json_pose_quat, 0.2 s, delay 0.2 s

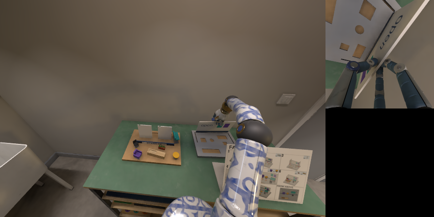R 703 -204 1038, 33 -1 -95, 94 9 32, 0, tips 0 -13 146, 4 3 146, -6 3 145. Base. Camera 28 159 1621, 81 8 -58, 10 -100 0
{"arm": {"position": [0.703, -0.204, 1.038], "rotation": [0.125, 0.665, 0.728, 0.108], "gripper": 0.000, "thumb": [0.000, -0.013, 0.146], "index": [0.004, 0.003, 0.146], "middle": [-0.006, 0.003, 0.145]}, "base": [0.000, 0.000, 0.000]}

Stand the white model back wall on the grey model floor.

{"arm": {"position": [0.701, -0.204, 1.033], "rotation": [0.126, 0.665, 0.728, 0.108], "gripper": 0.027, "thumb": [0.000, 0.010, 0.131], "index": [-0.025, -0.014, 0.120], "middle": [0.021, -0.012, 0.121]}}
